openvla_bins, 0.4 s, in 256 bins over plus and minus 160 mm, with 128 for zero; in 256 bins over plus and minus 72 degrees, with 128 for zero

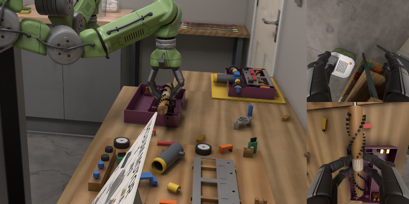R 39 -23 1297, 1 94 34, -99 -4 13, 21, tips 17 -19 145, 18 18 145, -18 21 146, -18 -21 146. L -281 -207 1866, -4 94 35, 95 -7 30, 126, tips 18 74 147, 18 -74 147, -18 -74 147, -18 74 147. Base. Camera 524, 4 -94 -35

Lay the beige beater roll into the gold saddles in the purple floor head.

85 103 198 128 128 131 13 128 128 128 128 128 128 128 128 128 128 128 128 128 128 128 128 128 128 255 128 128 128 128 128 128 128 128 128 128 128 128 128 128 128
